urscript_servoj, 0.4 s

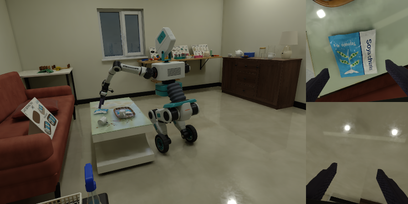R joints 85 44 -97 87 -100 115 -28, 422 -378 137, -35 -49 -80, 91 -37 -17, 90. L joints -37 115 -7 85 97 -39 69, 409 660 82, 16 30 -94, -88 48 0, 128. Torso joints 20. Base. Camera -1614 1156 685, 83 -48 -28, -51 -86 -5
servoj([1.4863, 0.7668, -1.7011, 1.5225, -1.7449, 2.0097, -0.4942]) # right
rq_move(76) # right
servoj([-0.6394, 1.9989, -0.1306, 1.4797, 1.6917, -0.6869, 1.1981]) # left
rq_move(1) # left
set_torso([0.020])
set_base([0.000, 0.000, 0.0000])

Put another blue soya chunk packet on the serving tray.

servoj([-0.7029, 1.9990, -0.1063, 1.4758, 1.6568, -0.6445, 1.2433]) # left
rq_move(0) # left
